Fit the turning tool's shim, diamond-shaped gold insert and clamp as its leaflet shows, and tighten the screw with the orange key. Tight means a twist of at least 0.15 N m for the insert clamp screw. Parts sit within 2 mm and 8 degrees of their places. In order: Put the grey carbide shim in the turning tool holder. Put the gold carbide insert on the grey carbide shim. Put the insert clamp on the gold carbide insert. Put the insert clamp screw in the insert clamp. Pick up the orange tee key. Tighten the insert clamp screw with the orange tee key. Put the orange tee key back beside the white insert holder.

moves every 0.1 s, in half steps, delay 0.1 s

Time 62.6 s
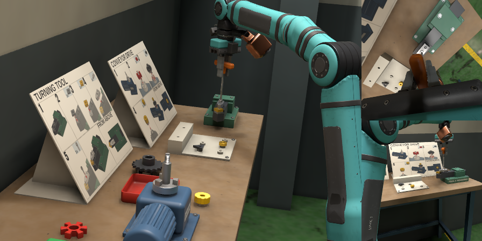C517 R548611767500600500575500566019

hold
hold
hold
R501492496
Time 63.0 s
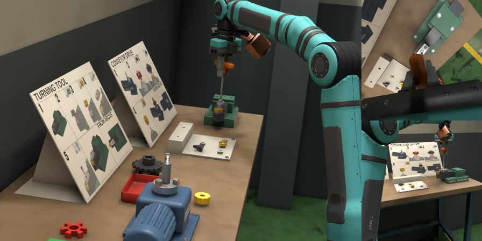C517 R548611767500600500576500565019

R501488496
R501484496
R501484496500492500500
R501490498500458500500
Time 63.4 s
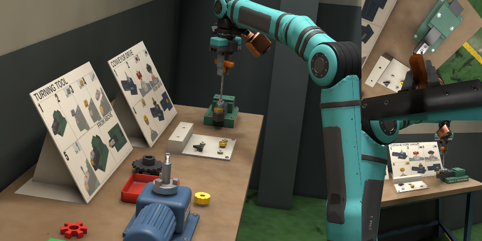C517 R548609766501600499575500566019

R501494498500418500500
R501496498500392500500
R501496496502384501500
R501496496502384501500
